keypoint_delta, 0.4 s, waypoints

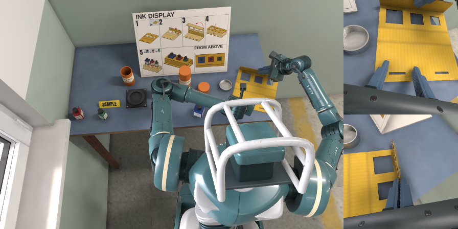R 376 1058 718, -50 77 39, 29 -27 92, 2. L 277 1076 568, 32 76 57, 88 0 -48, 48. Base. Camera 1094, -4 90 43, 100 4 0

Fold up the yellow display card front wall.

R490519468517478556513471543 L502515503496506496495505495 B500500500
